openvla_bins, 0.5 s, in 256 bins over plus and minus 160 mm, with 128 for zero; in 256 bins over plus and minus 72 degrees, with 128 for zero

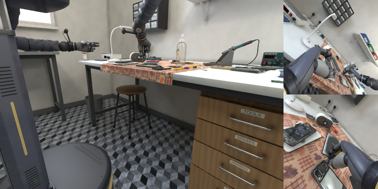R 4 -253 970, 3 89 46, 27 -45 85, 3, tips 15 37 124, 24 55 126, 6 56 125, -10 43 56, -22 41 51. L -337 -365 1043, 95 9 -31, -33 28 -90, 35, tips 15 -22 124, 24 -72 125, 6 -72 125, -10 -40 66, -22 -39 59. Base. Camera 856, 0 -96 -29

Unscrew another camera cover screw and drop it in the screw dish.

128 128 128 128 128 128 0 128 125 129 128 129 129 128 129 129 128 128 128 128 128 128 128 128 128 128 128 128 92 128 128 128 128 128 128 128 128 128 128 128 128 128 128 128 128 128 128
